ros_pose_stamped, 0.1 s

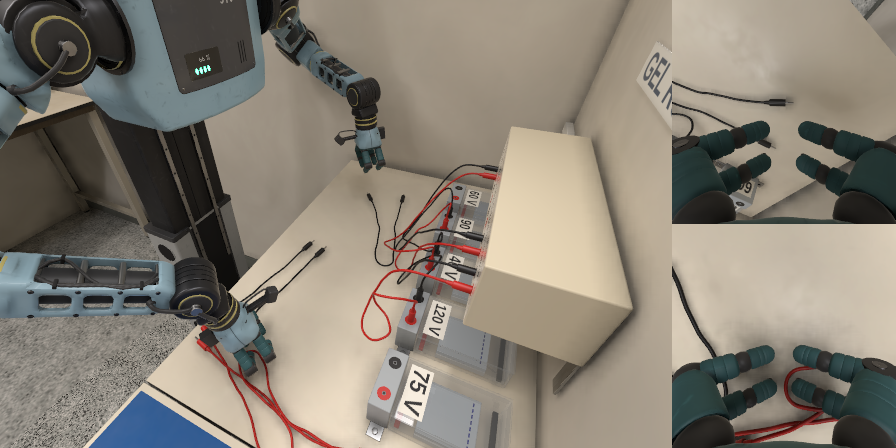R 287 -227 -1, 16 25 -96, 84 -55 0, 15, tips 19 -16 109, 19 16 109, -19 15 108, -19 -15 108. L 281 341 88, 14 0 -99, -61 79 -9, 24, tips 19 20 109, 19 -20 109, -19 -20 109, -19 20 109. Base. Camera 582 -470 580, -36 69 -63, 89 45 -2
right_pose: {position: {x: 0.2868, y: -0.2265, z: -0.0014}, orientation: {x: -0.870, y: -0.469, z: -0.131, w: 0.070}}
right_gripper: {position: 0.0149}
right_thumb: {thumb_x: 0.0186, thumb_y: -0.0155, thumb_z: 0.1088}
right_index: {index_x: 0.0186, index_y: 0.0156, index_z: 0.1087}
right_middle: {middle_x: -0.0186, middle_y: 0.0149, middle_z: 0.1079}
right_ring: {ring_x: -0.0186, ring_y: -0.0147, ring_z: 0.1079}
left_pose: {position: {x: 0.2812, y: 0.3412, z: 0.0876}, orientation: {x: -0.323, y: 0.944, z: -0.022, w: 0.068}}
left_gripper: {position: 0.0238}
left_thumb: {thumb_x: 0.0186, thumb_y: 0.0199, thumb_z: 0.1091}
left_index: {index_x: 0.0186, index_y: -0.0201, index_z: 0.1092}
left_middle: {middle_x: -0.0186, middle_y: -0.0201, middle_z: 0.1090}
left_ring: {ring_x: -0.0186, ring_y: 0.0197, ring_z: 0.1088}
base: {forward: 0.0000, left: 0.0000, turn_left: 0.000}

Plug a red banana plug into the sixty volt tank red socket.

right_pose: {position: {x: 0.2869, y: -0.2270, z: -0.0035}, orientation: {x: -0.870, y: -0.469, z: -0.132, w: 0.072}}
right_gripper: {position: 0.0095}
right_thumb: {thumb_x: 0.0186, thumb_y: -0.0105, thumb_z: 0.1088}
right_index: {index_x: 0.0186, index_y: 0.0106, index_z: 0.1087}
right_middle: {middle_x: -0.0186, middle_y: 0.0109, middle_z: 0.1089}
right_ring: {ring_x: -0.0186, ring_y: -0.0107, ring_z: 0.1089}
left_pose: {position: {x: 0.2813, y: 0.3409, z: 0.0878}, orientation: {x: -0.323, y: 0.944, z: -0.022, w: 0.068}}
left_gripper: {position: 0.0237}
left_thumb: {thumb_x: 0.0186, thumb_y: 0.0204, thumb_z: 0.1097}
left_index: {index_x: 0.0186, index_y: -0.0199, index_z: 0.1091}
left_middle: {middle_x: -0.0186, middle_y: -0.0204, middle_z: 0.1095}
left_ring: {ring_x: -0.0186, ring_y: 0.0196, ring_z: 0.1089}
